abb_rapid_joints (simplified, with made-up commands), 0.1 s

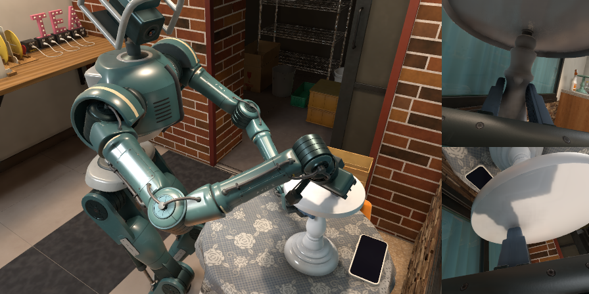R joints 69 36 -43 74 82 -83 -31, 622 -195 1021, 33 53 -78, -85 52 -1, 0. L joints 61 -3 -102 42 -115 -49 10, 596 -167 919, 46 -81 36, -87 -50 0, 33. Torso joints 363. Base. Camera 543 -892 1562, -23 81 -54, 96 27 -1
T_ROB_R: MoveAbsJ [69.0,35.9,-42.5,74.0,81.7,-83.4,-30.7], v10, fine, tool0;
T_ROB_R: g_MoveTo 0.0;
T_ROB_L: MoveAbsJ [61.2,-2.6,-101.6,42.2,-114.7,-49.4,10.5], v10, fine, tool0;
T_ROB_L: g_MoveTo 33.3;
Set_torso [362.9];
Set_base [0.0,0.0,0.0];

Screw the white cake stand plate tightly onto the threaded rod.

T_ROB_R: MoveAbsJ [65.4,40.8,-40.7,82.4,83.2,-83.8,-27.7], v400, fine, tool0;
T_ROB_R: g_MoveTo 0.1;
T_ROB_L: MoveAbsJ [61.2,-2.7,-101.6,42.2,-114.7,-49.4,10.5], v10, fine, tool0;
T_ROB_L: g_MoveTo 23.7;
Set_base [-0.1,0.0,0.0];
